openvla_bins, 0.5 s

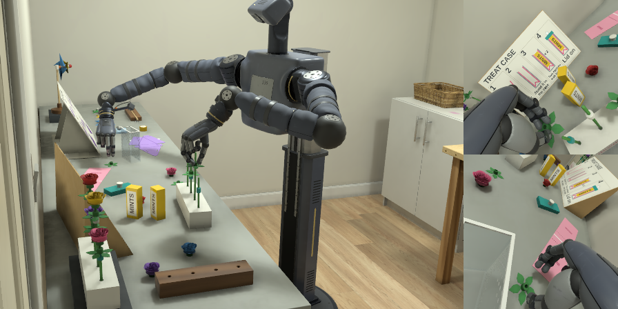R -496 -12 2315, -2 96 29, 17 29 -94, 41, tips 15 19 125, 23 75 125, 7 74 125, -10 40 66, -22 39 59. L -114 17 1717, -4 96 28, 98 -1 17, 6, tips 15 -33 125, 24 -54 125, 6 -53 126, -10 -42 58, -21 -41 53. Base. Camera 732, 2 -96 -29

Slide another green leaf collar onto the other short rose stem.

128 128 128 128 128 128 106 128 128 128 128 128 128 128 128 128 128 128 128 128 128 128 136 131 133 129 128 128 0 128 129 128 129 127 128 128 128 128 128 128 128 128 128 128 128 128 128
